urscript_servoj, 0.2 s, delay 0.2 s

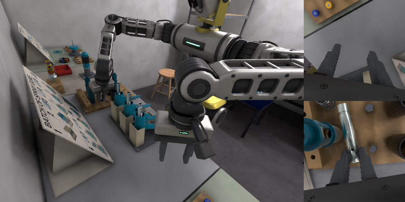R joints 96 40 -122 98 -100 76 -34, 450 -258 36, 3 -29 -96, -100 -9 0, 18. L joints 111 54 -112 95 -78 84 -92, 469 290 184, 0 0 -100, 76 -65 0, 48. Torso joints 416. Base. Camera 672 426 497, -54 -63 -56, -80 60 8
servoj([1.6831, 0.6933, -2.1284, 1.7180, -1.7404, 1.3182, -0.5989]) # right
rq_move(214) # right
servoj([1.9370, 0.9394, -1.9548, 1.6535, -1.3615, 1.4722, -1.6125]) # left
rq_move(144) # left
set_torso([0.416])
set_base([0.000, 0.000, 0.0000])

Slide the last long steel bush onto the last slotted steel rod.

servoj([1.8340, 0.8807, -2.0398, 1.8548, -1.4693, 1.4129, -0.7267]) # right
rq_move(233) # right
servoj([1.9379, 0.9380, -1.9546, 1.6535, -1.3613, 1.4734, -1.6112]) # left
set_base([0.000, 0.000, 0.0001])
